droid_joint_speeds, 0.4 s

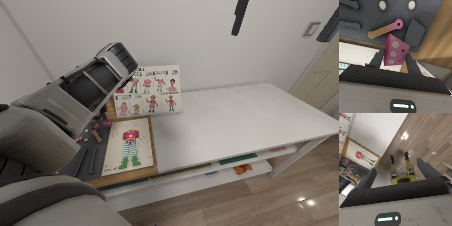R joints 150 -1 -125 62 -24 98 -132, 404 4 1285, 0 0 -100, 0 -100 0, 110. L joints 96 16 120 81 79 59 39, 340 574 849, 1 1 -100, 75 66 1, 57. Torso joints 428. Base. Head 29 41. Camera 114 41 1310, 66 37 -65, 49 -87 0

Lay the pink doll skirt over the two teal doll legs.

[0.00, 0.00, 0.00, 0.00, 0.00, 0.00, 0.00, 0.00, 0.26, -0.77, 0.27, 1.00, 0.36, -0.30, -0.22, 0.56, 0.000, 0.000, 0.000, 0.000, 0.00, 0.00]
